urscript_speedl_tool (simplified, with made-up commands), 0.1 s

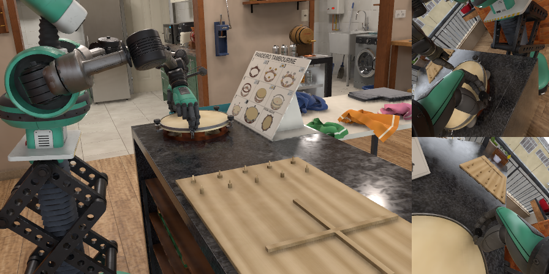R -70 378 1346, 2 100 -3, 35 -4 -94, 16, tips 15 31 124, 25 62 126, 6 63 125, -10 43 56, -22 42 51. L -149 378 1610, -1 100 -3, 21 3 98, 17, tips 15 -30 124, 24 -63 125, 5 -62 124, -10 -43 56, -22 -42 51. Base. Camera 444, -2 30 95, 100 6 0

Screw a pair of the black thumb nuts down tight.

right: speedl(in_tool([0.000, 0.000, 0.000, 0.03, -0.01, -0.33]), a=5)
right: rq_move(210)
right: set_thumb([0.000, -0.012, 0.001])
right: set_index([0.000, 0.022, 0.001])
right: set_middle([0.000, 0.022, 0.002])
right: set_ring([0.000, 0.000, 0.000])
right: set_little([0.000, 0.000, 0.000])
left: speedl(in_tool([0.000, 0.000, 0.000, 0.04, 0.01, -0.44]), a=5)
left: rq_move(208)
left: set_thumb([-0.003, 0.012, 0.000])
left: set_index([0.004, -0.010, -0.001])
left: set_middle([0.000, -0.021, 0.000])
left: set_ring([0.000, 0.000, 0.000])
left: set_little([0.000, 0.000, 0.000])
set_base([0.000, 0.000, 0.00])
